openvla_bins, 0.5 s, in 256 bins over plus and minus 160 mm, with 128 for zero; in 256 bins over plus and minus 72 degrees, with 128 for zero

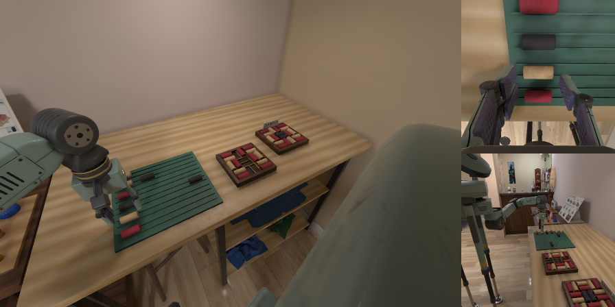R -281 147 466, 1 76 65, 87 -32 37, 54. Base. Camera 474, 0 -76 -65

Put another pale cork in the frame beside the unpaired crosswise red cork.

128 136 136 128 128 128 116 128 128 128
